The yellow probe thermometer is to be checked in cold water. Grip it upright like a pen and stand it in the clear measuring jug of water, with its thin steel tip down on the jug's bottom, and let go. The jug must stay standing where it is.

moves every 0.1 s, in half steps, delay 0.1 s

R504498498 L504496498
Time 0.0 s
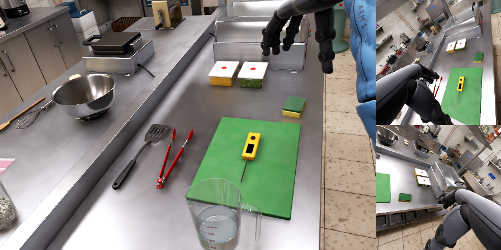C535 R643563442500600500459500591096t517487622i529606624m506607625r482607621e724533450 L545565378500600500541500409096t517513622i529394623m506393625r482393621e557572302

R504502500 L504502498
R504514500e498512500 L504512500e498518506
R502528500e498528502 L502528500e497536510
R502542500e498538504 L502542500e495552514
R502550500e498544506 L502550500e495564516
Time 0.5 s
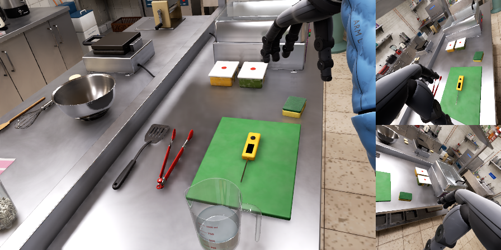C535 R643568443500600500459500591096t517487622i529606623m506607625r482607621e724536451 L545570378500600500541500409096t517513622i529394623m506393625r482393621e557576303

R504550500e497546508 L504550500e495564518
R504542498e496542506 L504542500e495554514
R504538498e496540506 L504538498e495550512
R504540498e495544508 L504540498e495552514
R504538500e495542508 L504538498e495548512
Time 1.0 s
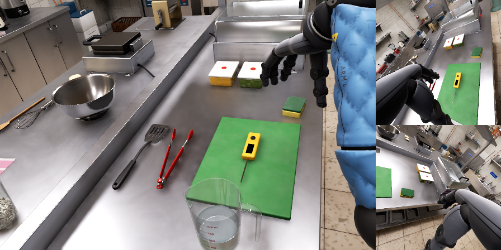C535 R643582443500600500459500591096t517487622i529606623m506607625r482607621e724548452 L545584378500600500541500409096t517513622i529394623m506393625r482393621e555593307

R502538500e494540506 L504536500e495546512
R504540498e495542508 L504538498e495550514
R504536496e494540506 L504536498e495548514
R504524496e494532504 L504524496e495534510
Le496516504
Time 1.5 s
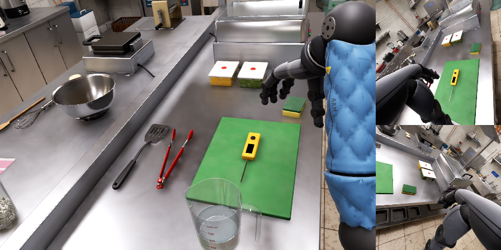C535 R642593443500600500459500591096t517487622i529606624m506607625r482607621e723559454 L545595378500600500541500409096t517513622i529394623m506393625r482393621e554607311

hold
hold
R504500498
hold
Lt500499501i500501501m500502500r500502500
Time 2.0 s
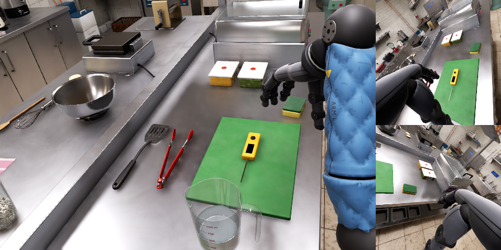C535 R643593442500600500459500591096t517487622i529606623m506607625r482607621e722561455 L545595378500600500541500409096t517513622i529394623m506393625r482393621e554609312

L502504506500498500500t500493502i499507501m500507500r501507500
L499510514502496500500t500489501i499511501m500512500r501512500
L494524532502490498500t500487501i499514501m500512500r501512500e503496488
L489538553504486498500t500488500i499512500m500512500r501512500
L488550567504482498500t500498500i500501500m500501500r501506500
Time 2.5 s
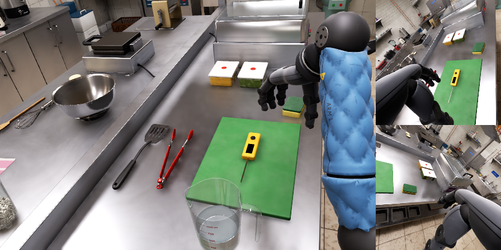C535 R643593442500600500459500591096t517487622i529606624m506607625r482607621e722560455 L543601385501600501547500412073t517498624i527410625m506408625r483408621e554608310

L487558577506478498500t500487500i500506500m500504500r501506500
L487560577506478498500t500496500i500503500m500504500r500503500
L487556569506480498500t500491500i500504500m500503500
L486554565506478498500t500502500m500501500r500501500e509370491
L488556567506476498500m500502500e512362523
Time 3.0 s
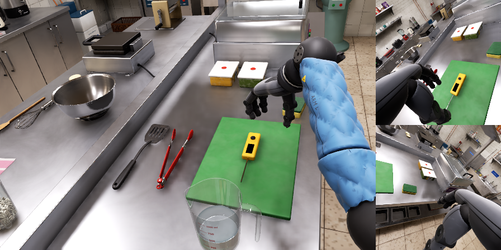C535 R643593442500600500459500591096t517487622i529606623m506607625r482607621e722561455 L538617405504600505564501423060t517490624i527414625m506412625r484413621e555589308

L493562577506476498500e508382564
L493562581506474498500
L493566579504472498500
L495566578504470498500
L497566574504468498500
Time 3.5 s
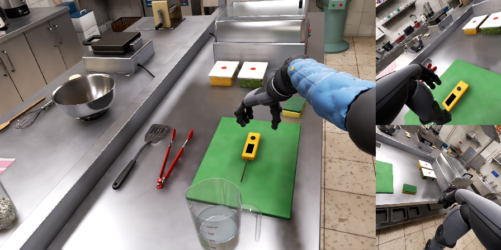C535 R643593443500600500459500591096t517487622i529606623m506607625r482607621e722561455 L535635427505600507581500441062t517492624i527414625m506414625r484414621e557565332

L498562566502470500500
L500556556500472500500
L501546544500476500500
L502536532502482500500
L503522520502488502500
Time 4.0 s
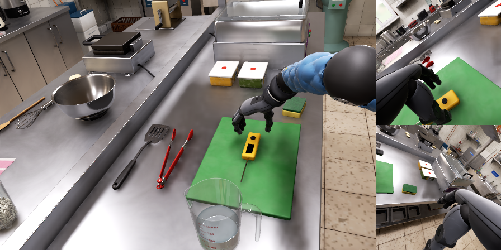C535 R643593443500600500459500591096t517487622i529606624m506607625r482607621e722561454 L535651441504600508593499462062t517492624i527414625m506414625r484414621e560566357

L503510510500494502500
hold
hold
hold
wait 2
L504494496
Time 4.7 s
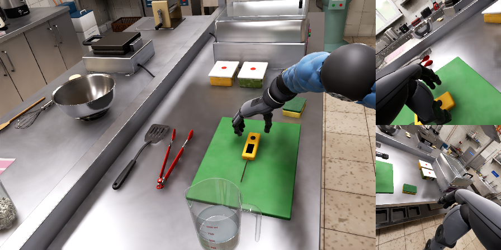C535 R643593442500600500459500591096t517487622i529606623m506607625r482607621e722561454 L535652443503600508593500464062t517492624i527414625m506414625r484414621e560567359

hold
hold
hold
L504506502
L504518502t500498500i500502500m500503500r500503500
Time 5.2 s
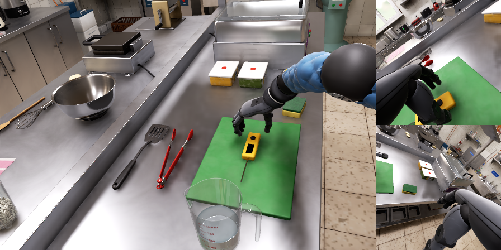C535 R643593442500600500459500591096t517487622i529606624m506607625r482607621e722561454 L535653442503600508593500464062t517492624i527414625m506414625r484414621e560567359

L502530502502500500500t500497500i500501500m500501500r500504500
L502534500t500486499i499507499m500504499
L504528500t500500499i500500499m500501500r500501500
L504516500t500488499i499508500m500506500
Lt500505500i500499500m500500501
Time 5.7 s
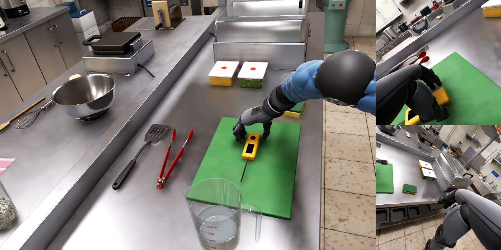C535 R643593443500600500459500591096t517487622i529606623m506607625r482607621e722561454 L535661443504600509594500465051t517485623i527419624m506418624r484417621e560571362

L502498498
Lm500498500
hold
Lt500497500i500503500m500503499r500503500
Lt500490500i499509500m500509500r501508500
Lt500496500i500502500m500501500r501506500
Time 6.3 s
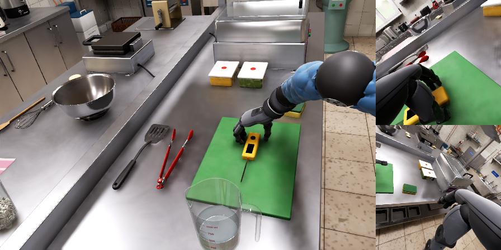C535 R643593443500600500459500591096t517487622i529606623m506607625r482607621e722561454 L535661443504600509593500464052t517487623i527420624m506419624r484419621e559571362

Lt500489499i500505500m500502500r501506500
Lt500498500m500504500
Lt500497500i500504500m500505500r500505500
Lt500503500i500499500m500505500r500501500
Lt500495500i500502500m500501500r500501500
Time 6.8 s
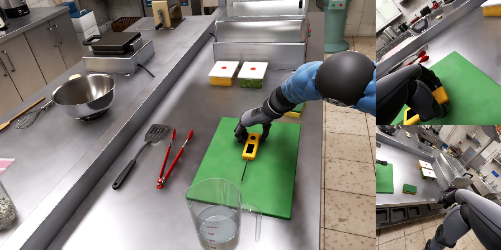C535 R643593443500600500459500591096t517487622i529606624m506607625r482607621e722561454 L535661443504600509593500464038t517480623i526426624m506426625r485427621e559571362

Lt501484497i499508499m500502499r500502499
Lt502474493i499513497m500505498r500504499
L502494500t502475493i499513497m500506498
L502484500t502475493i499515497m500508498
L504466500
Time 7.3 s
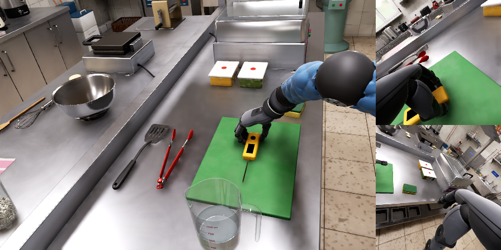C535 R643593443500600500459500591096t517487622i529606623m506607625r482607621e722561454 L535661443504600509593500465035t517477623i526426624m506426624r485427621e560571362

L504440498t502476493
L504418500502500498500
L502402502508500497500
L500394500514500497500
L498392496518500495500
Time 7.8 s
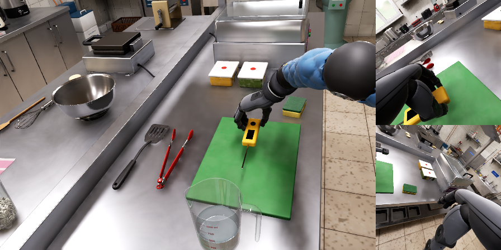C535 R643593443500600500459500591096t517487622i529606624m506607625r482607621e722561454 L535644443505599512593500465035t517477623i526427624m506426624r485427621e560564356

L493394492520500493500
L489396483522500493500
L484398473523500490500
L480404463525502490500
L475410456525502488500
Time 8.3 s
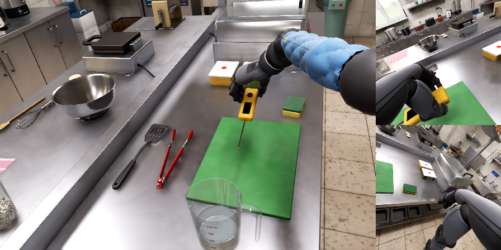C535 R643593443500600500459500591096t517487622i529606623m506607625r482607621e722561454 L532616441511594532594501465035t517477623i526427624m506426624r485427621e559561338

L472418446527500488500
L470424440529500488500
L470434436531500486500
L467442432531500486500
L467450426531500488500
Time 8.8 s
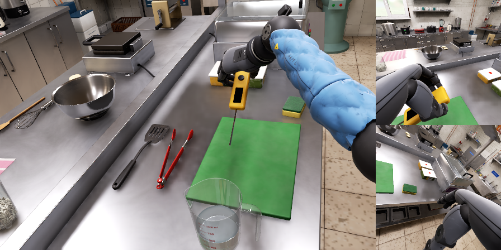C535 R643593442500600500459500591096t517487622i529606623m506607625r482607621e722561455 L523593425523578558593500464035t517477623i526427624m506426624r485427621e555580313

L467454424531500488500
L467462420531498488500
L467468418531498488500e505600486
L468474416531498488500e510590493
L468478414531498488500
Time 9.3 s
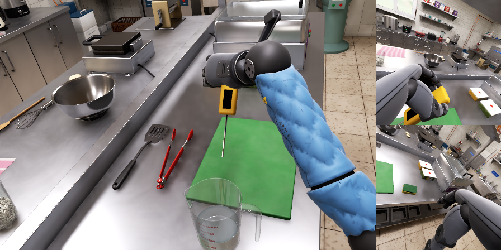C535 R643593443500600500459500591096t517487622i529606623m506607625r482607621e722561455 L513582404530554579594500465035t517477623i526427624m506426624r485427621e556609306

L468480412531498488500
L470484412531496490500
L470486412531496490500
L472490412531496488500
L472492410531496488500
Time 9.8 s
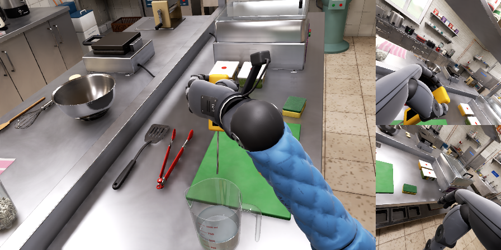C535 R643593443500600500459500591096t517487622i529606624m506607625r482607621e722561455 L504578380531524592595500468035t517477623i526427624m506426624r485427621e560628308

L472494412531496490500
L477496417532496492500
L481498427528496492500
L488498447520498495500
L494498466512498497500
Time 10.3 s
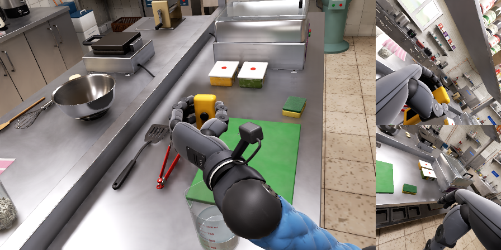C535 R643593442500600500459500591096t517487622i529606624m506607625r482607621e722561455 L497577359528495596596500472035t517477623i526427625m506426624r485427621e563635310

L499498484506500498500
hold
hold
hold
hold
L504494500
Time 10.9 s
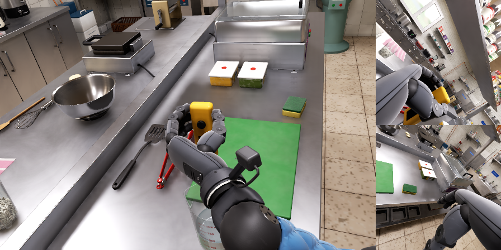C535 R643593443500600500459500591096t517487622i529606624m506607625r482607621e722561455 L496577356528491595596500471035t517477623i526427625m506426624r485427621e563635311

hold
hold
hold
L508508501498498502500
L510524505494498502500
L511548511486500503500
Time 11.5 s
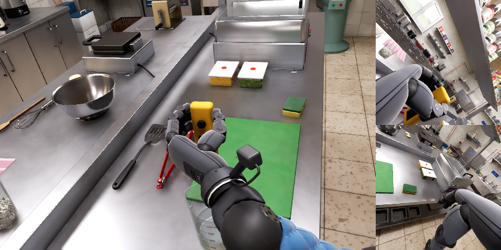C535 R643593443500600500459500591096t517487622i529606623m506607625r482607621e722561455 L497579356528492596596500472035t517477623i526427625m506426624r485427621e564637311

L513566517480500505500
L514576523476500508500e521528491
L514580527474502508500e523526488
L512580527472500508500
L512578525475500510500
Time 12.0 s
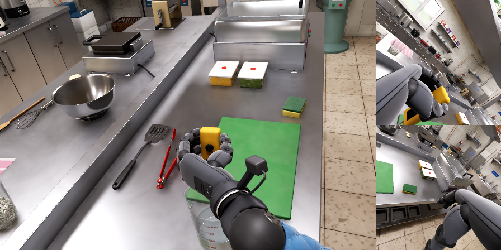C535 R643593443500600500459500591096t517487622i529606623m506607625r482607621e722561455 L499597362528511595596500472035t517477623i526427625m506426624r485427621e569643309

L512572523476500508500
L509564519478500505500
L507550516482500505500
L507538512488500505500
L507524508492500503500
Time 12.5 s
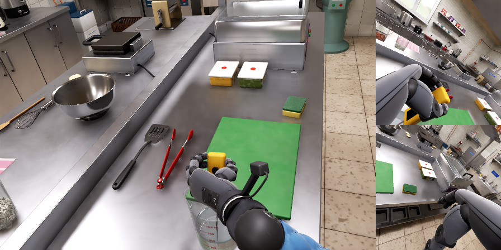C535 R643593443500600500459500591096t517487622i529606624m506607625r482607621e722561455 L501617368526532591596500472035t517477623i526427625m506426624r485427621e574649308

L504512504494500502500
L504504500
hold
hold
hold
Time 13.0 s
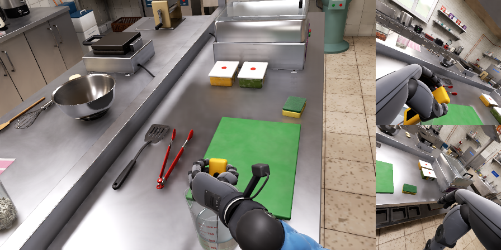C535 R643593443500600500459500591096t517487622i529606623m506607625r482607621e722561455 L501622369526537589596500472035t517477623i526427625m506426624r485427621e575650307

Lt502487497i499507498m500504499r500502500
Lt499500500i500501500m500501500r500501500
Lt500501500i500499500m500499500r500499500
Lt500501500i500498500m500498500r500498500
Lt500501500i500497500m500497500r500497500
Lt500502500i500497500m500497500r500497500
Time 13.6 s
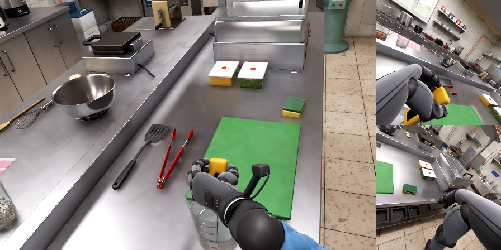C535 R643593443500600500459500591096t517487622i529606623m506607625r482607621e722561455 L501622369526537589596500472040t516480623i526424624m506424625r485425621e575650307

Lt500507500i500495500m500495500r500495500
Li500497500m500497500
Lt501504500
hold
L502494496t500504500i500495500m500495500r500495500
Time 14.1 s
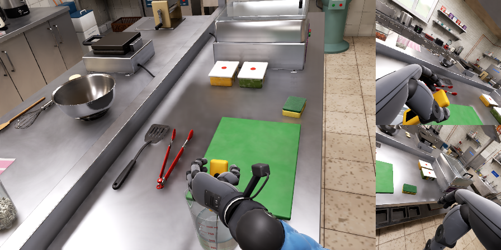C535 R643593443500600500459500591096t517487622i529606623m506607625r482607621e722561455 L501622369526537589596500472050t517486623i527420624m506420625r484420621e575650307

L501488490t500510500i501490500m500490500r499490500
L497478478t500513500i501488500m500488500r499488500
L494466466
L489452455t500505500
L486442443
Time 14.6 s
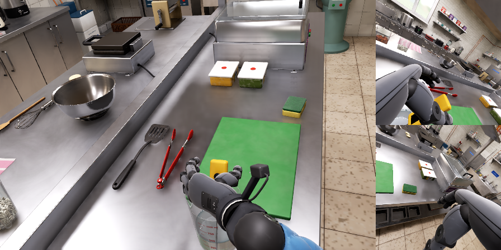C535 R643593443500600500459500591096t517487622i529606623m506607625r482607621e722561455 L499615362526537589596500472075t517499623i528408625m506408625r483407621e572646305

L486440439m500499500
L488442443
L491452452
L494468468
L497482484
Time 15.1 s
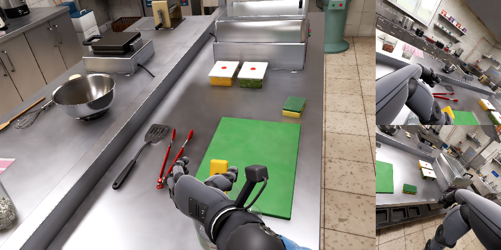C535 R643593442500600500459500591096t517487622i529606624m506607625r482607621e722561455 L495603349526537590596500472076t517500624i528408625m506407625r483407621e567636302

L502490494
hold
hold
hold
hold
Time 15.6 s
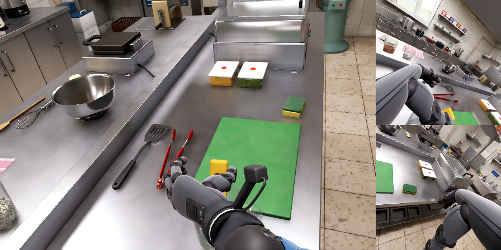C535 R643593443500600500459500591096t517487622i529606623m506607625r482607621e722561455 L495602348526537589596500472076t517500624i528408625m506407625r483407621e566634302

hold
hold
hold
hold
hold
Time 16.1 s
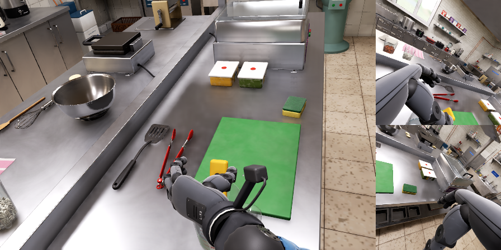C535 R643593443500600500459500591096t517487622i529606623m506607625r482607621e722561455 L495602348526537589596500472076t517500624i528408625m506407625r483407621e566634302

hold
hold
hold
hold
hold
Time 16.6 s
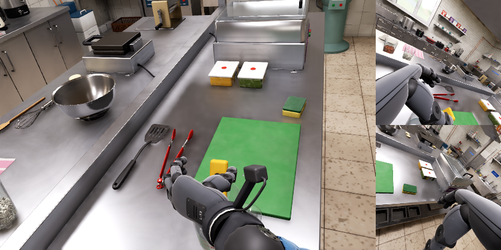C535 R643593443500600500459500591096t517487622i529606624m506607625r482607621e722561455 L495602348526537589596500472076t517500624i528408625m506407625r483407621e566634302

hold
hold
hold
hold
hold
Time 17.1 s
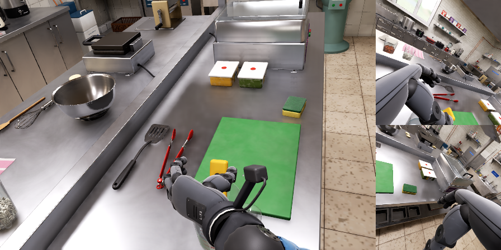C535 R643593443500600500459500591096t517487622i529606623m506607625r482607621e722561455 L495602348526537589596500472076t517500624i528408625m506407625r483407621e566634302

done
